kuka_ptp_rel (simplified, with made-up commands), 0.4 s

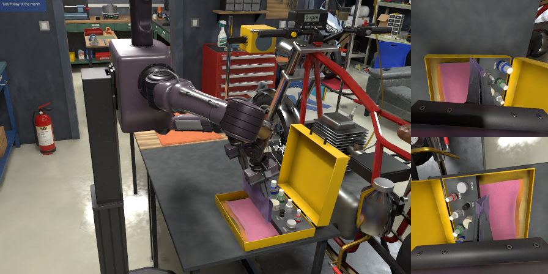R joints 94 67 -122 120 -52 -26 47, 430 -274 170, 30 0 -95, -95 2 -30, 3. L joints 15 0 -49 98 -15 -96 -27, 436 -72 170, 31 0 -95, 95 -2 31, 2. Torso joints 889. Base. Camera -144 -1236 897, 30 86 -42, 95 -32 2

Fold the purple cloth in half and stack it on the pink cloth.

R: PTP_REL {A1 -1.06, A2 3.03, A3 -0.54, A4 -2.76, A5 3.77, A6 1.08, A7 -6.77}
R: GRIP(5.2)
L: PTP_REL {A1 3.29, A2 -1.85, A3 -3.58, A4 -5.38, A5 1.28, A6 2.34, A7 2.90}
L: GRIP(0.0)
